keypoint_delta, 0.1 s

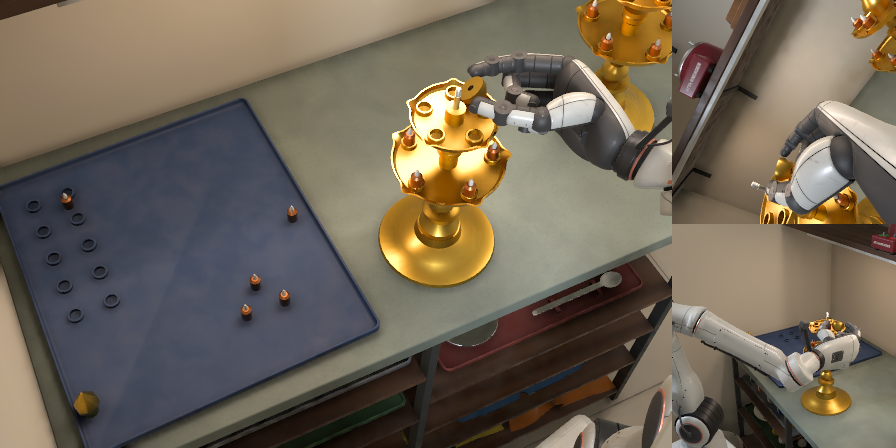R 187 875 820, -100 -3 8, 7 11 99, 26, tips 21 33 177, 21 100 178, 9 62 106, -14 57 94, -30 56 85. Base. Camera 1182, 0 82 57, 100 1 0

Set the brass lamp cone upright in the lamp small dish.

R498503499501501506500501497t500499500i500500500m500500500r500500500l500500500 B500500500
